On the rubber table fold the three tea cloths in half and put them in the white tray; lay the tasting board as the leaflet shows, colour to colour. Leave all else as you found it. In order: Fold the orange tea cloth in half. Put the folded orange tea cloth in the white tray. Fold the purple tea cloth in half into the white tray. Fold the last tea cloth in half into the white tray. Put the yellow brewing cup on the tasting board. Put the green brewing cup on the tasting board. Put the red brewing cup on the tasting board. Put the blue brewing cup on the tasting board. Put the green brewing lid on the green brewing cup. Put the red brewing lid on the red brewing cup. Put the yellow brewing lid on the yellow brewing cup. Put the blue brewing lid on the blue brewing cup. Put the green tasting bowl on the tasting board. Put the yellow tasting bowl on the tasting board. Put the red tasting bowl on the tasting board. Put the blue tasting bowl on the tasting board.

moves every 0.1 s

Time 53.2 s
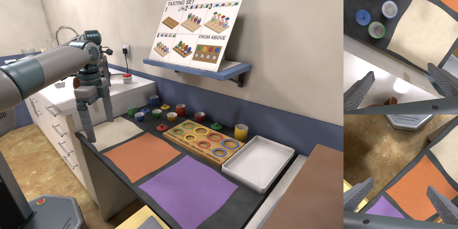C527 R432595403500600500517500599128e390539330 L400594509500600500484500401128e353541578

R499499499 L499499499
R499497499 L499497499
R499491499e501494502 L499491499e501492499
R499483499e501486501 L499483499e501484499
R498474499e501477501 L498474499e501476499
R498468499e500471502 L498467499e502471499
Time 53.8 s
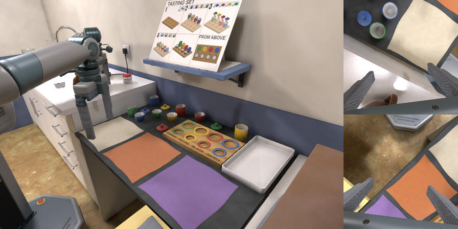C527 R432591403500600500517500599128e390535330 L401590509500600500484500401128e353537578

R498466499e500470502 L498466499e502471499
R499468499e501472502 L499468499e502471499
R499471500e501473502 L499471499e501472499
R499473500e501475502 L499472499e501473499
R499475499e501477501 L499474499e501475499
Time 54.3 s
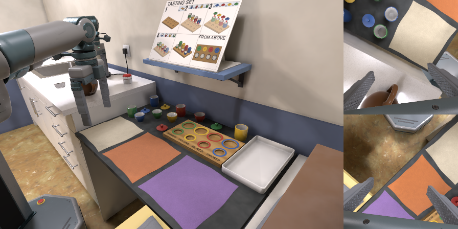C527 R432579403500600500517500599128e389523330 L400578509500600500484500401128e353526578

R499475499e501477501 L499475499e501475500
R499474499e501476501 L499474500e501474500
R499472499e501474501 L499472499e501472500
R498474499e501474501 L498473499e501472500
R498479499e501478501 L498479499e501475500
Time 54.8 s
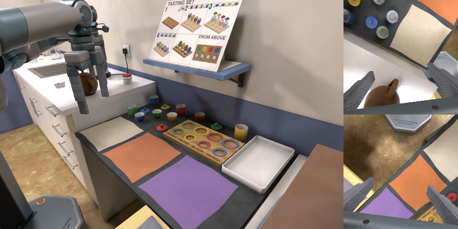C527 R432569403500600500517500599128e390513330 L401568509500600500484500401128e353515578

hold
R499494499 L499494499
hold
hold
hold
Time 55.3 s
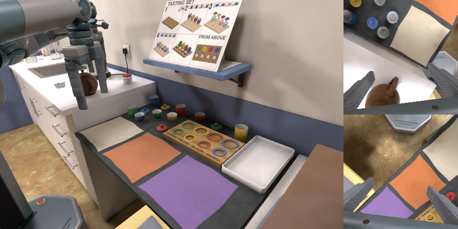C527 R432566403500600500517500599128e390509330 L401565509500600500484500401128e353511578

hold
hold
B501499502
B504495509
B509489520
B513482530
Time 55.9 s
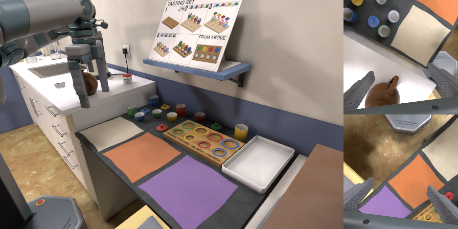C527 R434565405500600500514500599128e394509330 L399564511500600500487500401128e350511578

B518477539
B522472548
B526468557
B529465564
B532462569
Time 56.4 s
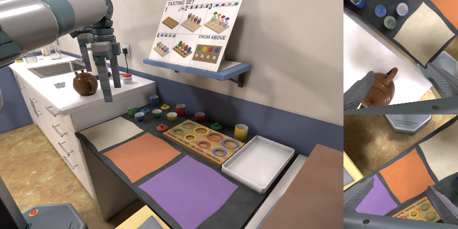C527 R446565417500600500494500600128e421509336 L392564514500600500506500400128e330511571

B534460573
B536458577
B537457579
B537457579
B537457578
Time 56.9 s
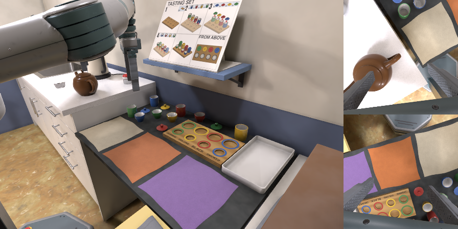C527 R459565440500600500466500594128e458509356 L379564517500600500535500406128e304511553

B536458576
B534460573
B531463568
B528466561
B524470554
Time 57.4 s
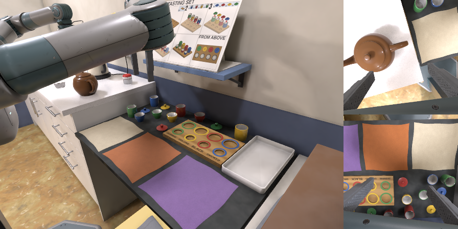C527 R465565462500600500444500583128e486509382 L368564517500600500557500418128e284511531

B520475546
B516480537
B512485527
B508490516
B503496507
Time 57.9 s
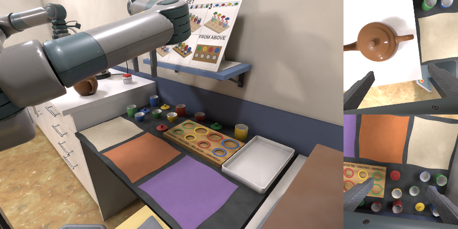C527 R465565475500600499432500573128e497509397 L362564515500600500568500427128e278511520

hold
hold
hold
hold
hold
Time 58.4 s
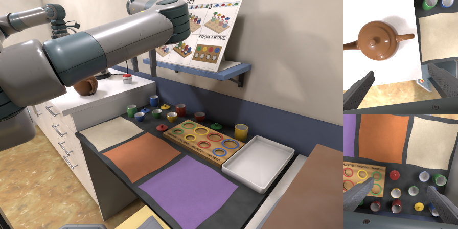C527 R464565475500600500432500573128e497509397 L361564515500600500569500427128e278511519

R501501494500502500460 L503499494500502500460
R500502490500504500460 L505500490500504500460
R501505483500508500460 L510501483500508500460
R503508478500511500462 L516502477500511500462
R505512472500514500500 L522504471500515500500
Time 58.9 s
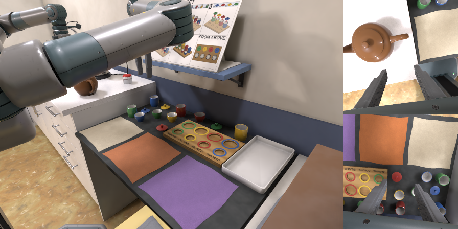C527 R465567471500600500437500578050e499510394 L364565511500600500563500422050e281509520

R505515468500517500500 L525507467500517500500
R505517465500518500500 L527509465500518500500e535480509
R505518464500519500500 L528511464500519500500
R505518465500519500500 L529512464500519500500
R504519465500519501500 L530514463500520500500
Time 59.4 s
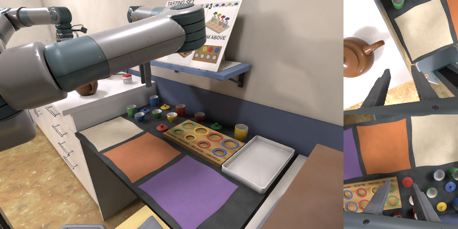C527 R468573460500600500456500590050e506513383 L374568500499600500544501410050e295501524

R504521466500519501500 L530516463500520499500
R505522467500519501500 L530517464499520499500e552487506
R505522468500519500500 L530518464499519499500
R504522468500520500500 L530518464499519500500
R504523468500520500500 L531519464500519500500
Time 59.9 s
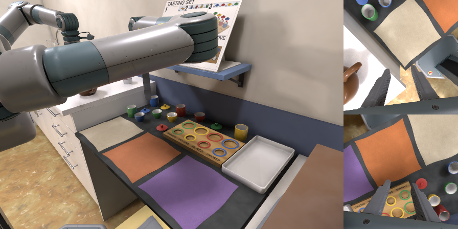C527 R470583446500600500484500599050e511518371 L388576484500600500516500401050e316496527

R504525470500519500500 L531520464500520500500
R504526471500519500500e508513475 L532522465500520499500
R504526471500519500500e507512475 L533524466499520499500
R504527472500520500500 L534527468499519499500
R503528472500520501500 L535529468499519500500e565513493
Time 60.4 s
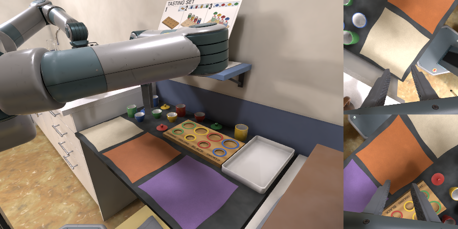C527 R472594434500600500512500599050e514523361 L401585471499600500488500401050e342496527

R503529473500520501500 L536532470500519500500e566516490
R503530473500519500500 L538534470500520499500e564518488
R503531474500519500500 L539537472500520499500
R503532475500519500500 L540539473500520499500
R503534475500520500500 L540541474500520499500
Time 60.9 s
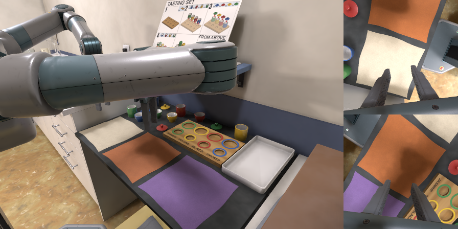C527 R473606424500600500538500592050e516530351 L417600460499600500461500408050e368504522

R503534476500520500500 L541543474499519499500
R503534477500519500500 L541543475499519499500
R502533479500518500500 L539543477500518499500e547533477
R502531481500516500500 L536540480500517499500
R501528483500515500500 L532536482500515499500
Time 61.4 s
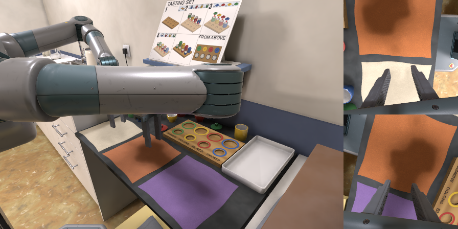C527 R475620415500600500561500579050e517539342 L433617450499600500439499421050e389517514

R500524486500512500500e499513488 L527531486500512499500
R500519489500510500500 L522526489500510499500
R500514492500508500500 L517520492500507499500
R500510495500506500500 L512514494500505499500
R499506497 L507508496500503499500
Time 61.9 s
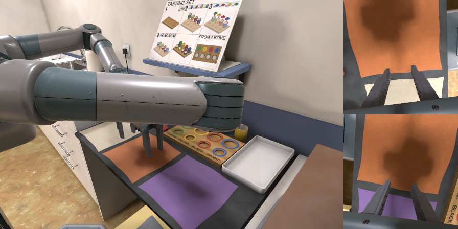C527 R476628411500600500571500570050e516543338 L442627446499600500429499430050e398525508

L503504498500502499500
L500501499
hold
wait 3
R498498500 L497498500
hold
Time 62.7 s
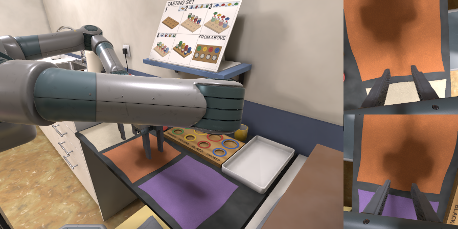C527 R476629410499600500573500569050e516544337 L444629445500600500427500432050e399526507

hold
hold
R498499500
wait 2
R498507500 L498507501
R499515501 L498515501
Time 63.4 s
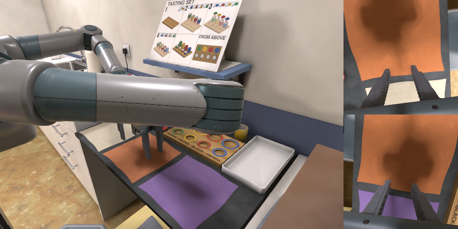C527 R475629410499600501573500569050e516544338 L443629445500600500427500432050e398526508

R499523501499500499500 L497523502
R499525501 L498526502
R498524500 L498525502
R498521500 L498521501
R498516500 L498516501
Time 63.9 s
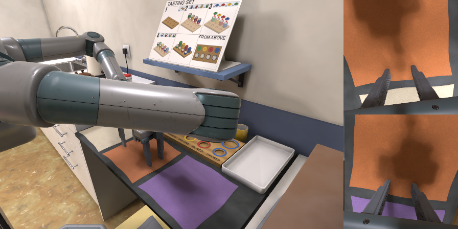C527 R475640410500600499573500569050e516550339 L443640446500600500427500431050e399533507

R499510500 L498511500e502506498
R499505500
hold
hold
hold
R499501500500500500497 L499502500499500500497
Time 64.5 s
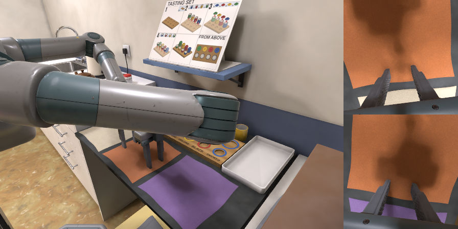C527 R475641410500600500573500569050e515551339 L443641446500600500427500432050e399534507

hold
R499501500500500500497
hold
R499501500500500500497
hold
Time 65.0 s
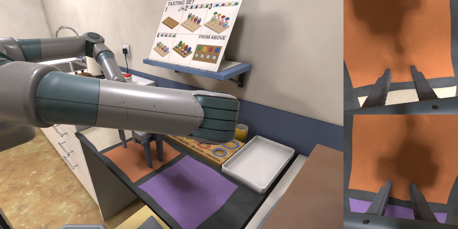C527 R475641410500600500573500569043e515551340 L443641446500600500427500432048e399534507

R499501500500500500497 L498502500500500500497
hold
R499501500500500500497 L498502500500500500497
hold
R500501500500500500497 L498502500500500500497
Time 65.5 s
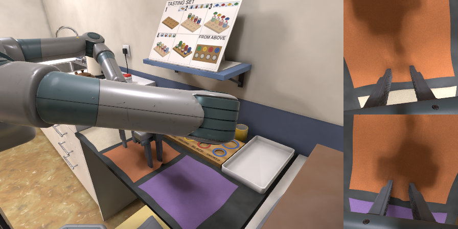C527 R475641410500600500573500569038e515551340 L443641446500600500427500432043e399534507

hold
R499501500500500500497 L498502500500500500497
hold
R499501500500500500497 L499502500500500500497
hold
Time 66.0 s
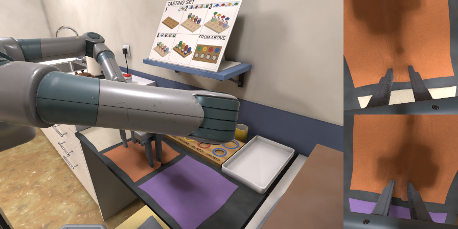C527 R475641410500600500573500569031e515551340 L443641446500600500427500432037e399534507

R499501500500500500497 L499502500499500500497
hold
R499501499500500500497 L499502500500500500497
hold
R499501499500501500497 L498502500500500500497
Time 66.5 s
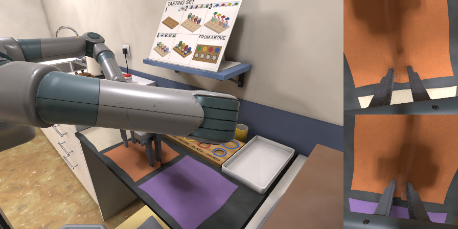C527 R475641410500600500573500569026e515551339 L443641446500600500427500432032e399534507

hold
R499501500500500500497 L498502500499500500497
hold
R499501500500500500497 L498502500500500500497
hold
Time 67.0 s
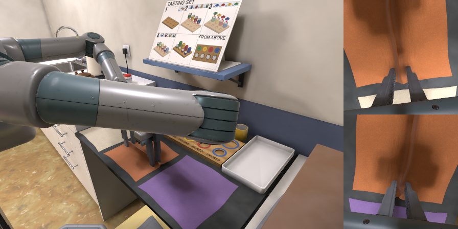C527 R475641410500600500573500569019e515552339 L443641446500600500427500432026e399534507

R500501500500500500497 L498502500500500500497
hold
R499501500500500500497 L498502500500500500497
hold
R499501499500500500497 L498502500500500500497
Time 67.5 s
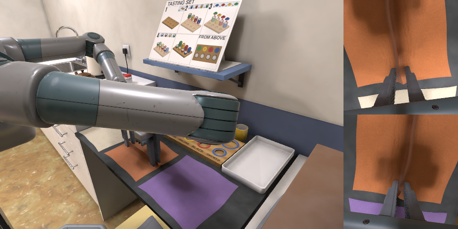C527 R475641410500600500573500569015e515552339 L443641446500600500427500432021e399534507

hold
R499501499500500500497 L498502500499500500497
hold
R499501499500500500497 L498502500500500500497
hold
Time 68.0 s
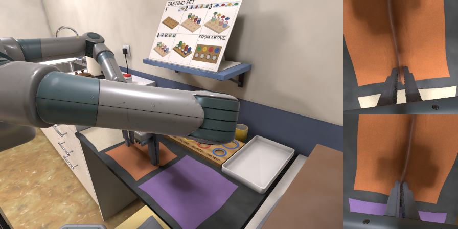C527 R475641411500600500573500569005e515552339 L443641446500600500427500432014e399534507

R499501499500500500497 L498502500500500501497
hold
L498502500500500500497
hold
L498502500500499500497
